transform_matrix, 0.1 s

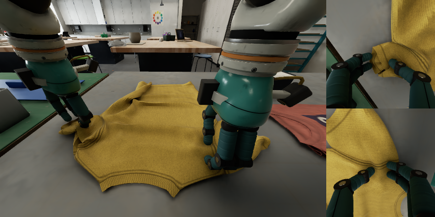R 319 -93 18, 0 0 -100, -100 1 0, 24, tips 0 -21 145, 12 20 146, -12 20 146. L 399 213 22, 8 15 -99, -50 -85 -17, 34, tips 0 25 145, 12 -25 146, -12 -25 146. Base. Head 0 35. Camera 192 0 198, 82 0 -57, 0 -100 0
right matrix: -0.008 -1.000 -0.004 0.319 -1.000 0.008 0.003 -0.093 -0.003 0.004 -1.000 0.018; gripper: 0.024; thumb: 0.000 -0.021 0.145; index: 0.012 0.020 0.146; middle: -0.012 0.020 0.146
left matrix: 0.860 -0.504 0.083 0.399 -0.511 -0.847 0.149 0.213 -0.005 -0.170 -0.985 0.022; gripper: 0.034; thumb: 0.000 0.025 0.145; index: 0.012 -0.025 0.146; middle: -0.012 -0.025 0.146
base: 0.000 0.000 0.000
head: 0.001 0.611

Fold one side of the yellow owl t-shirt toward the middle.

right matrix: -0.009 -1.000 -0.006 0.319 -1.000 0.009 0.000 -0.094 0.000 0.006 -1.000 0.015; gripper: 0.025; thumb: 0.000 -0.022 0.145
left matrix: 0.860 -0.504 0.083 0.400 -0.511 -0.847 0.149 0.214 -0.005 -0.171 -0.985 0.020; gripper: 0.026; thumb: 0.000 0.021 0.144; index: 0.012 -0.021 0.145; middle: -0.012 -0.021 0.145
